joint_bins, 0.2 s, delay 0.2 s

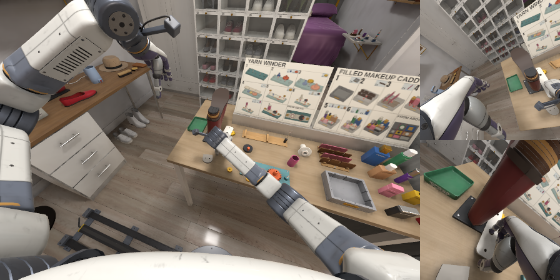R joints 39 3 -50 83 -4 -90 65, 608 -13 22, 3 -1 -100, 94 -33 3, 44, tips 15 6 124, 15 88 125, 6 44 74, -9 40 66, -22 40 59. L joints 96 45 -65 106 70 -97 54, 565 191 385, 0 0 -100, -100 0 0, 96, tips 15 12 123, 21 -106 124, 4 -106 125, -13 -107 122, -28 -104 102. Torso joints 681. Base. Camera 129 5 611, 67 5 -74, 7 -100 0

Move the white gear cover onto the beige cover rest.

128 128 128 128 128 128 128 119 128 128 128 128 128 128 128 128 128 128 128 128 128 128 128 128 128 128 128 128 128 128 255 128 128 128 128 128 128 128 128 128 128 128 128 128 128 128 128 128 128 128
